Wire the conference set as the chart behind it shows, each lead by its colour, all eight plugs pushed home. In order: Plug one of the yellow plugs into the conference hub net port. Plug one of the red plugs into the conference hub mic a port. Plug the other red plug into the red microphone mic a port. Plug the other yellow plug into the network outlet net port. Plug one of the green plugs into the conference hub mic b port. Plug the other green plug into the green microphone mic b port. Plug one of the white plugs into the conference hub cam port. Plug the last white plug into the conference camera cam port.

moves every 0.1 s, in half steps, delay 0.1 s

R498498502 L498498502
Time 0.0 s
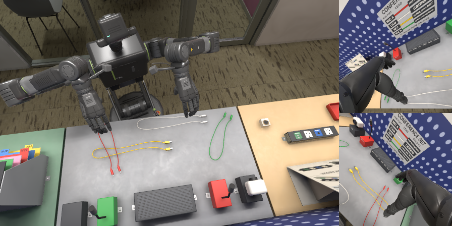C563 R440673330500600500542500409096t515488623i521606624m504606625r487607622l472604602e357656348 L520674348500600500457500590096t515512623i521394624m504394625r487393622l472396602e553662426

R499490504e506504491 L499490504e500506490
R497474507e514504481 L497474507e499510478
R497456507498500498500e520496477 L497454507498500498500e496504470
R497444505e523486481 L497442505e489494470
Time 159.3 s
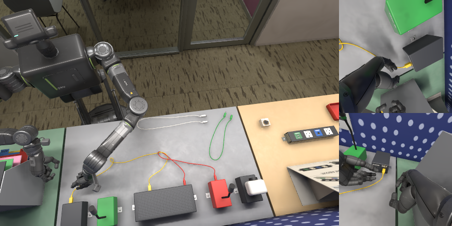C563 R375731285536593493486498401008t518530606i518564608m506543574r490540566l479539560e283676308 L397733269411527463472404498023t517453622i521415626m503414625r491467567l481466560e467704357

L503498503 B500514496
B501522495
B501530493
B501538491
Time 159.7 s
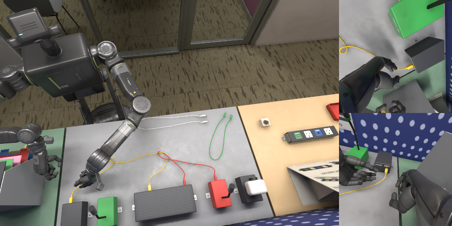C563 R379731287536593493485498401008t518530606i518564608m506543574r490540566l479539560e287676310 L402733271411527464472404499023t517453622i521415626m503415625r491467567l481466560e472704359

B501544490
B502551488
B502556487
B503561486
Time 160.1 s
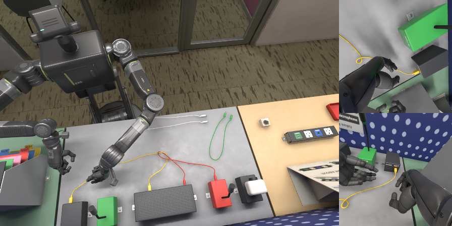C563 R394731294536593492482498402008t518530606i518564608m506543574r490540566l479539560e301676319 L415733277410527467472404499023t517453622i521415626m503415625r491467567l481466560e487704362

B503566485
B503569484
B503572483
B503574482
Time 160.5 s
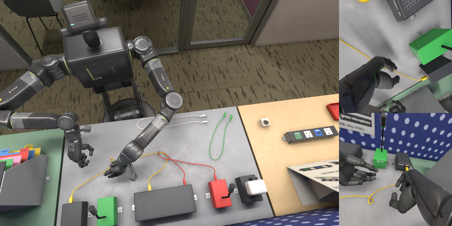C563 R415731302535593490478498403008t518530606i518564608m506543574r490540566l479539560e322676331 L436734284408527471472404501023t517453622i521415626m503415625r491467567l481466560e510704365

B503575482
B503575482
B503574483
B503573483
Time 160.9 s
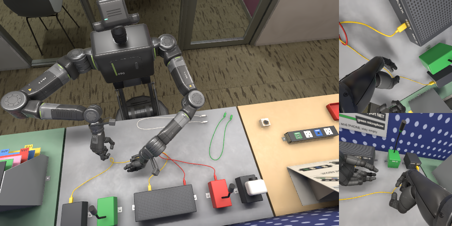C563 R438731310535593488473498404008t518530606i518564608m506543574r490540566l479539560e347676344 L458733291407527476472404502023t517453622i521415626m503415625r491467567l481466560e536704368

B503570484
B502567484
B502563485
B502559486
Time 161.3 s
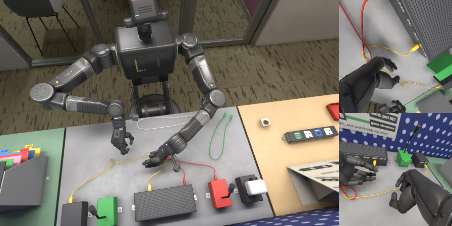C563 R461731316534593487468498405008t518530606i518564608m506543574r490540566l479539560e372676355 L480734297406527480472404503023t517453622i521415626m503415625r491467567l481466560e562704370

B502553488
B502548489
B502541490
B501534492
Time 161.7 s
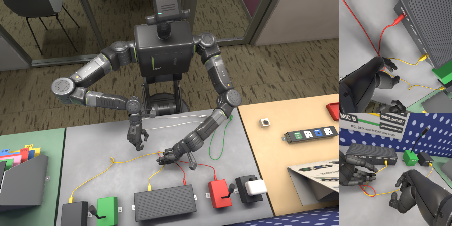C563 R478731321533593485465498406008t518530606i518564608m506543574r490540566l479539560e391676363 L497733300405527483472404505023t517453622i521415626m503415625r491467567l481466560e582704371

B501526494
B500518496
B500511497
hold
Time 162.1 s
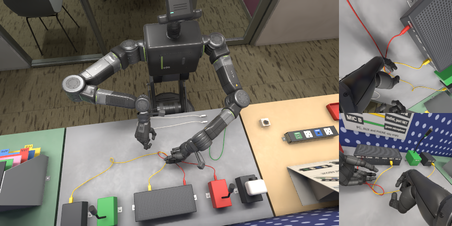C563 R486731322533593485463498407008t518530606i518564608m506543574r490540566l479539560e402676366 L505733302405527485472404505023t517453622i521415626m503415625r491467567l481466560e592704371

hold
hold
hold
hold
